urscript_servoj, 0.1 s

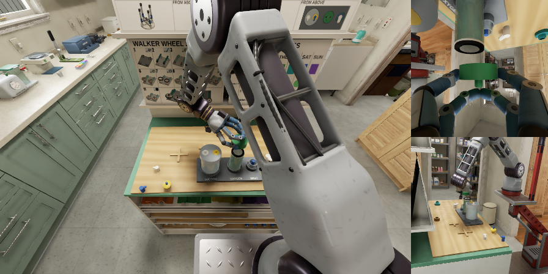R joints -26 48 100 -33 91 70, 614 49 212, -40 -81 -43, 90 -44 -2, 57, tips 18 -38 146, 18 35 146, -18 7 139, -18 -6 140. Torso joints 546. Base. Head 0 47. Camera 206 190 657, 68 0 -73, 0 -100 0
servoj([-0.4517, 0.8452, 1.7379, -0.5822, 1.5843, 1.2233])
rq_move(139)
set_thumb([0.018, -0.038, 0.146])
set_index([0.018, 0.035, 0.146])
set_middle([-0.018, 0.007, 0.139])
set_ring([-0.018, -0.006, 0.140])
set_torso([0.546])
set_base([0.000, 0.000, 0.0000])
set_head([0.0015, 0.8219])

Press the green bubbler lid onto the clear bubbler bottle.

servoj([-0.4491, 0.8662, 1.7534, -0.5334, 1.5722, 1.2677])
rq_move(170)
set_thumb([0.018, -0.010, 0.139])
set_index([0.018, -0.003, 0.133])
set_middle([-0.018, 0.001, 0.137])
set_ring([-0.018, 0.000, 0.136])
